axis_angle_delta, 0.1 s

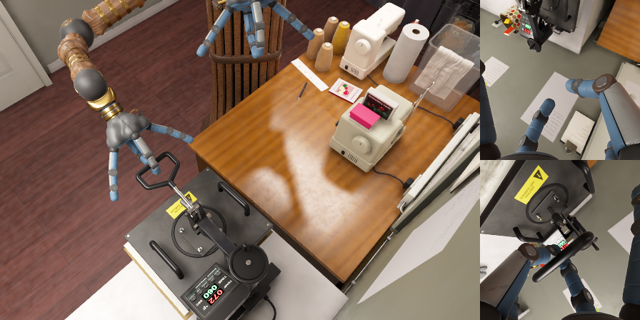R 825 -332 1270, 58 51 -64, 48 42 77, 0, tips 0 -11 179, 133 0 167, 0 3 178, -133 0 168. L 623 -31 1504, 74 11 -67, -66 -10 -74, 32, tips 0 26 179, 146 0 157, 0 -26 179, -146 0 157. Camera 1351 -124 2146, -52 3 -85, 7 100 0

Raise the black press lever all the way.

right position: 1.1 1.1 3.6; rotation: 1.00 -0.07 -0.04 0.5; gripper: 1.0; thumb: 0.0 -0.7 -0.1; index: 1.3 0.0 -1.0; middle: 0.0 1.6 0.0; ring: -1.2 0.0 -1.0
left position: 0.0 0.1 0.0; rotation: 0.04 -0.59 0.81 0.1; gripper: 3.2; thumb: 0.0 0.1 0.1; index: 0.0 0.0 0.0; middle: 0.0 0.0 0.0; ring: 0.0 0.0 0.0
